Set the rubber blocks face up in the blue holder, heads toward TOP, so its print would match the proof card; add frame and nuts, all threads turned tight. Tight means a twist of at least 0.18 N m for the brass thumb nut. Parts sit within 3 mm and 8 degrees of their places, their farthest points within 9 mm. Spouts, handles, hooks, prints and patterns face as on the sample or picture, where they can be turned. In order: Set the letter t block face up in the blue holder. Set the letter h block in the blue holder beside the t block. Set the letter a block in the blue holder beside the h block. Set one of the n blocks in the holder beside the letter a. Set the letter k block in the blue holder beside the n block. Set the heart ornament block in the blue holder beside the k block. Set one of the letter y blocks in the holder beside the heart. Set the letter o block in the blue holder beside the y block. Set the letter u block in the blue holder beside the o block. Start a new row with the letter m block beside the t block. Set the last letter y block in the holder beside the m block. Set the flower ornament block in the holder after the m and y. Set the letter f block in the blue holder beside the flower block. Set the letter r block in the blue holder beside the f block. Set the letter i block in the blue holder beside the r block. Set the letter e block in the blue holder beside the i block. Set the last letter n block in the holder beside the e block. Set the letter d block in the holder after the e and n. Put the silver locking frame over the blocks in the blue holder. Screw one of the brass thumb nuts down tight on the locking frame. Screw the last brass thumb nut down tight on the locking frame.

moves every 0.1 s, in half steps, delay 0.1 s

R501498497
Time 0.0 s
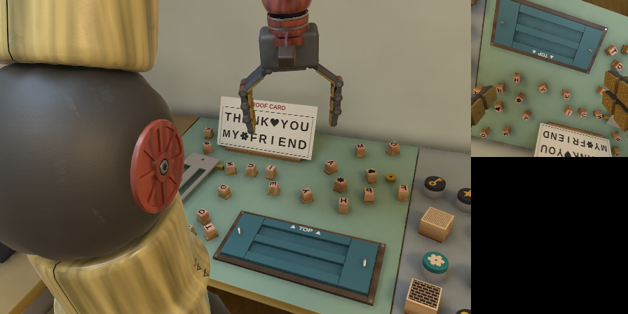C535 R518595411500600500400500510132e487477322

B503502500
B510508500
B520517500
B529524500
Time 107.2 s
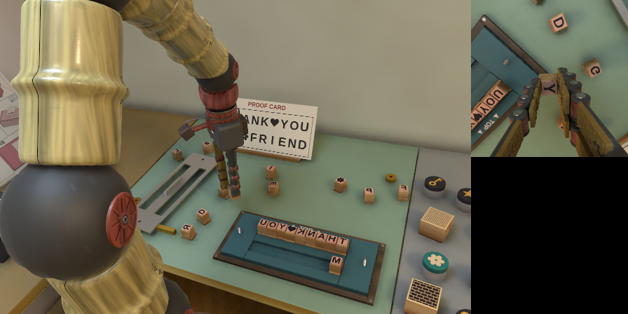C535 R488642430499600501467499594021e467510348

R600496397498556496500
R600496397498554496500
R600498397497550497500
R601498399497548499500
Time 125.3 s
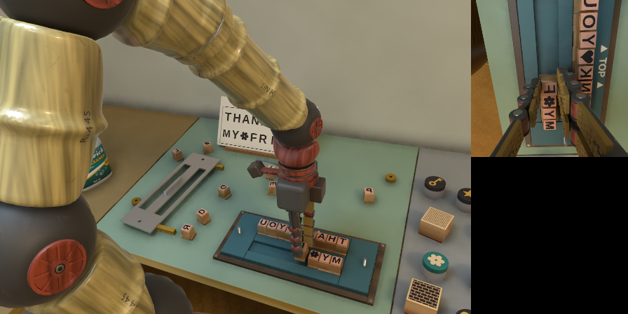C535 R518652392500600500541500591021e469510335

hold
hold
R502498499
R502498499
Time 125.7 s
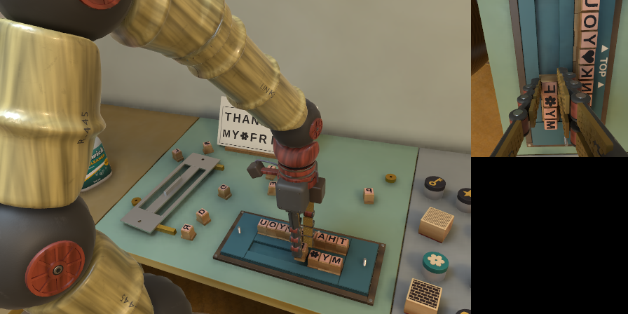C535 R518651392500600500541500591021e469510335

R504500498
hold
R502498499
hold
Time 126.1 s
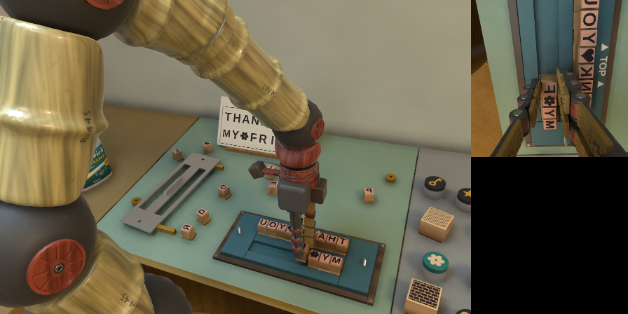C535 R519652392500600500541500591021e470510336

hold
R501500497500502500500
R503504497
R504508494
R502508495
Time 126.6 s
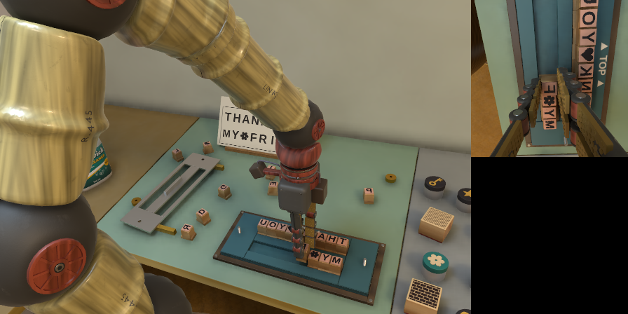C535 R519652392500600500542500591021e470510336

R500508496
R500510496
R501510497
R501508497
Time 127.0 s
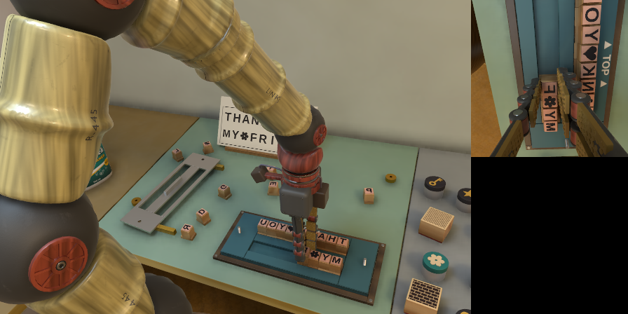C535 R520654392500600500542500591021e471510337

R500504500
R499502498
hold
hold
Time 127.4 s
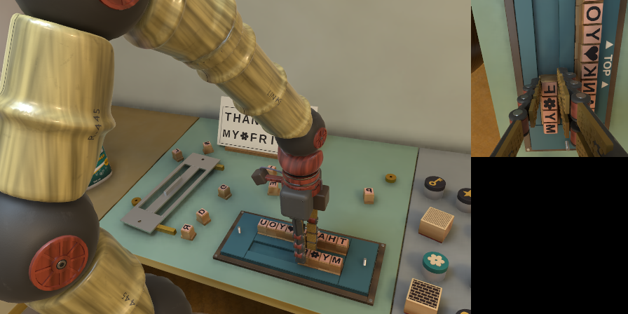C535 R520655392500600500542500591021e472511338

R499502498500500500511
hold
hold
hold
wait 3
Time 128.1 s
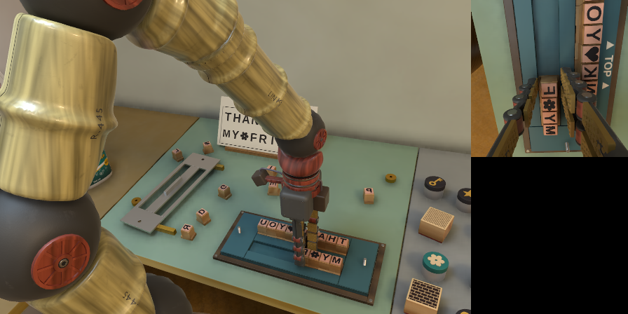C535 R520656392500600500542500591032e472511338

hold
R499486498
R499466498500496500500
R477450507502480499500
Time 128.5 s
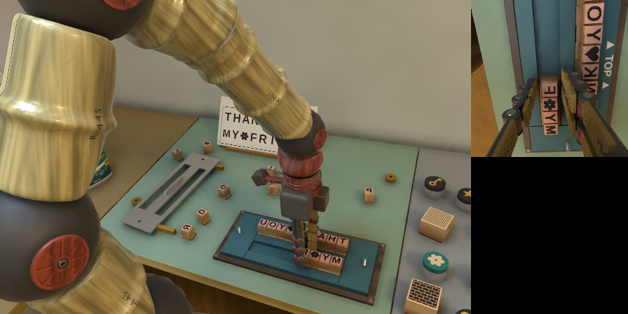C535 R520655391500600500542500591032e472511338

R438444522500458500500
R399456538500438500500
R377476547500424500500
R368494551499414503500
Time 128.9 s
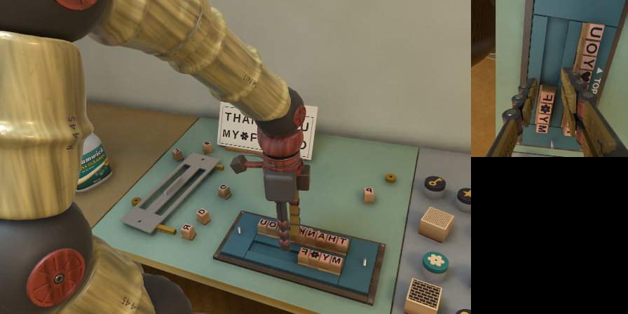C535 R510646396501600500518500598032e464508331

R366500552499408503500
R366500552500406504500
R366498552502406504500
R371502550500410504500
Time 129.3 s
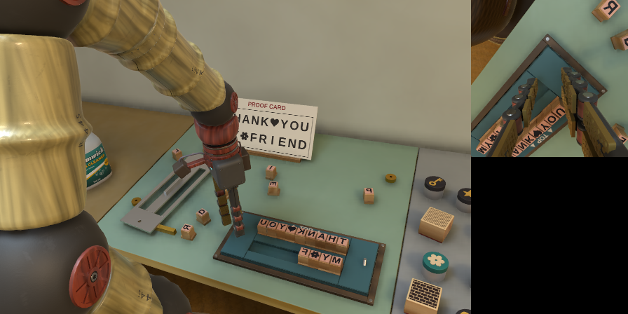C535 R483645406502600499459502591032e462508330

R380508546500416504500
R408520534500428504500
R446530521502444506500
R479528507502464506500
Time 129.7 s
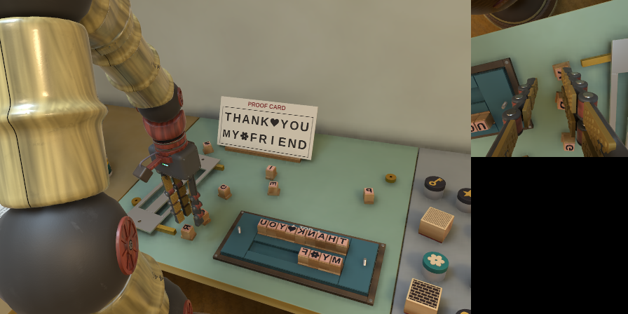C535 R460647415502600499416502554032e461509337

R496514500502482504500
hold
hold
R501506497
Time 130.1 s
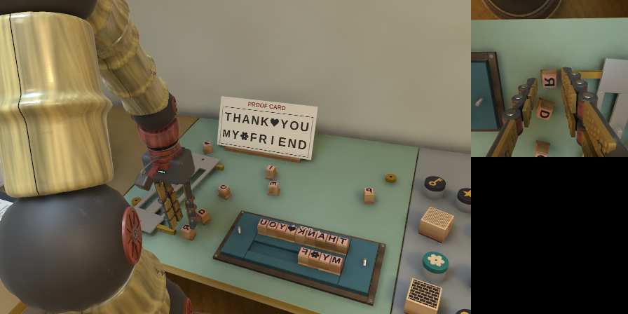C535 R457651416501600500408501539032e461510341

R501514497
R501520497
R502520499
R502520499
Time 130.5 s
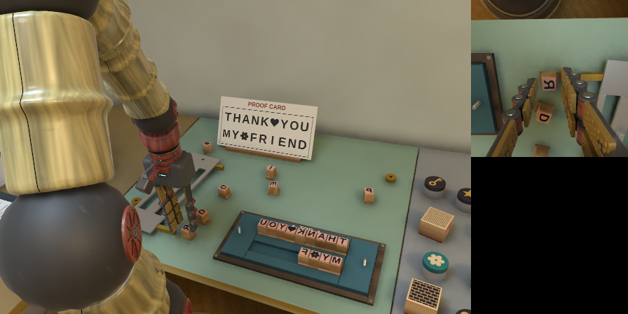C535 R457654416500600500408500539032e460510343

R501516497
R501508497
hold
hold
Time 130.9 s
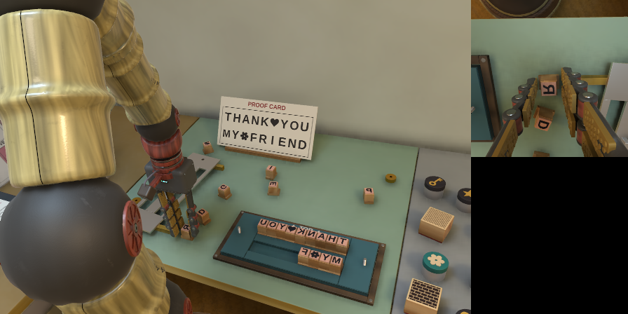C535 R457658416500600500408500539032e460511345

hold
hold
R501498497500500500486
hold
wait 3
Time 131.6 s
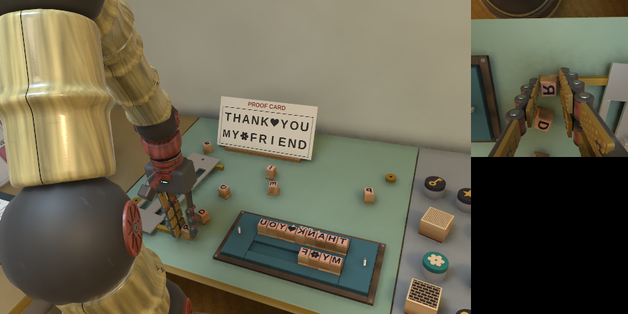C535 R457658416501600500408501539023e460511346

hold
R502492499
R502474499500504500500
R507452497501512502500
R529430486501534502500
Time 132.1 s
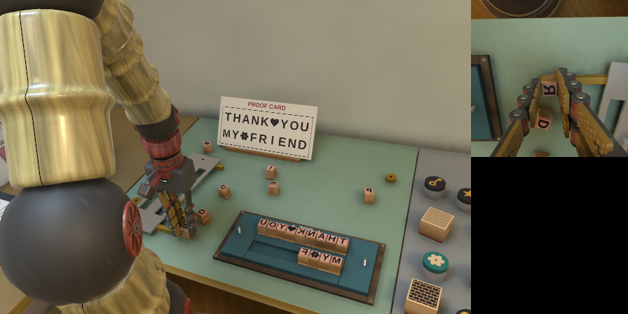C535 R457656416501600500408501540021e460511344

R557420476500560500500
R593440463500582500500
R621472453500594500500
R637496444497600499500
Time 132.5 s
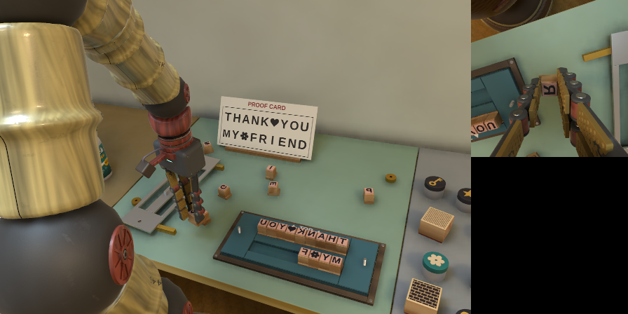C535 R467643413500600501428499569021e462508331

R640498446497602499500
R639500444497602497500
R635502445498598496500
R622516451498590496500
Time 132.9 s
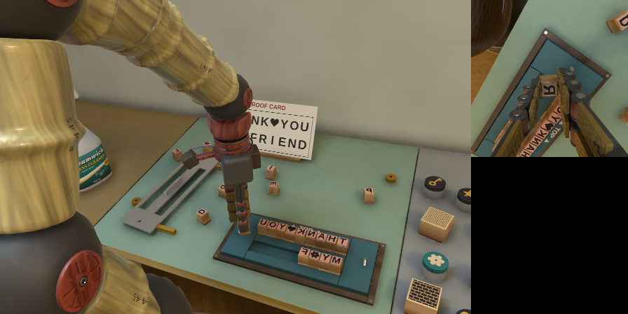C535 R494642402498600500489499599021e462508328

R601532457498576496500
R561544474497550497500
R526544489498522496500
R503528497498506496500
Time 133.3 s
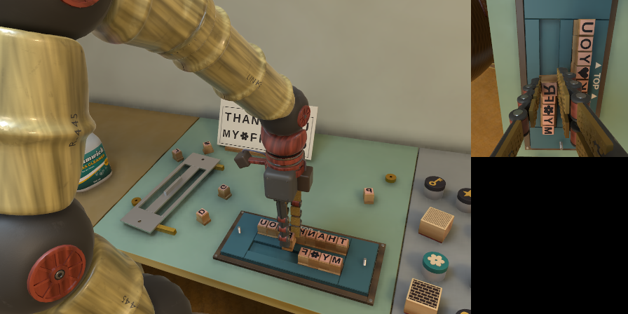C535 R514648395498600500539500592021e467509333

hold
hold
hold
hold
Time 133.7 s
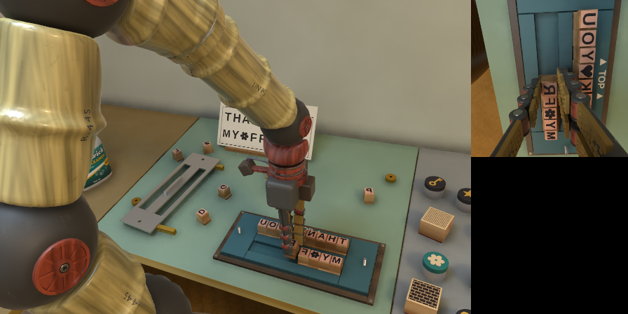C535 R514652394500600500542500591021e469509335

hold
hold
R499498498
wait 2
R501500497
R501504497
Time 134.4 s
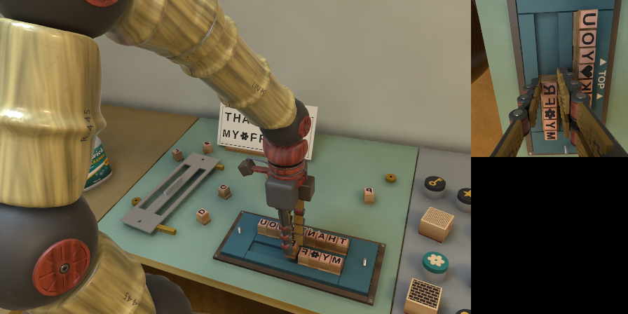C535 R514652394500600500542500591021e469509336

R502508495
R502508495
R500508496
R501510497
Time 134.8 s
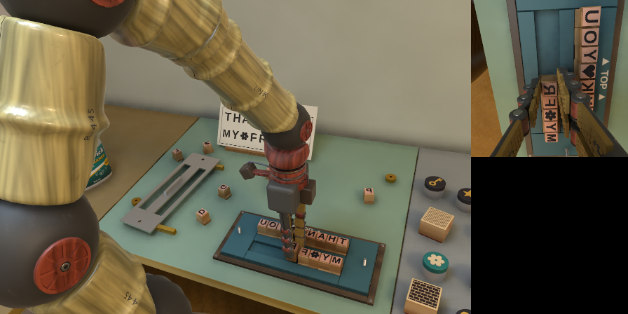C535 R514654394500600500542500591021e469510337

R501510497
R501508497
hold
R498500496
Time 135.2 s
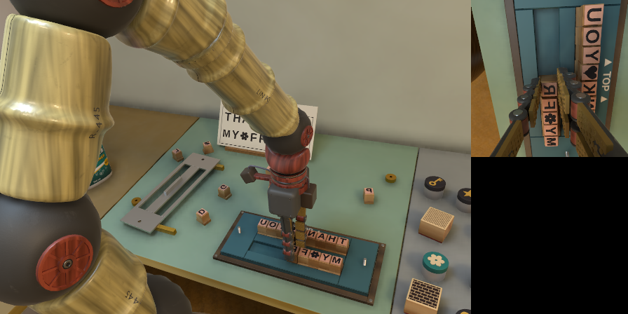C535 R515656394500600500542500591021e471510338

hold
hold
R499500498500500500511
hold
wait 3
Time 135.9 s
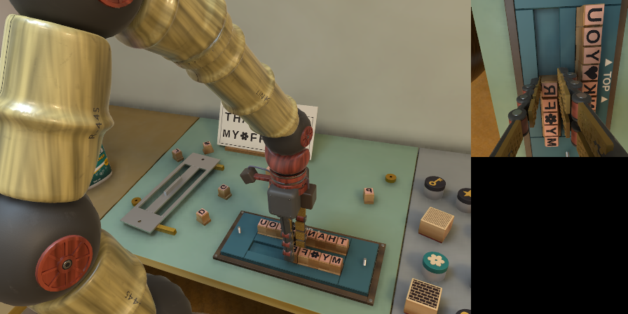C535 R515656394500600500542500591025e471510338

hold
R499488498
R499470498
R498452516
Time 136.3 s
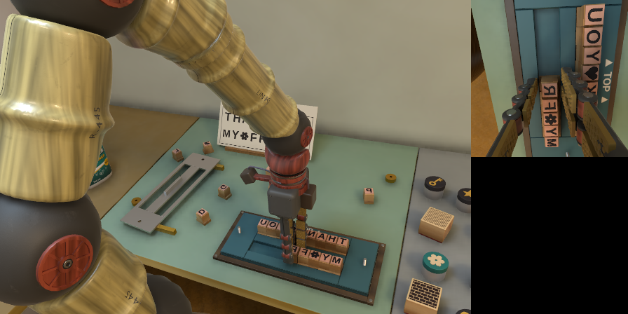C535 R515656394500600500542500591032e470510338

R497442549
R493450587500502500500
R489474613
R488492626500502500500
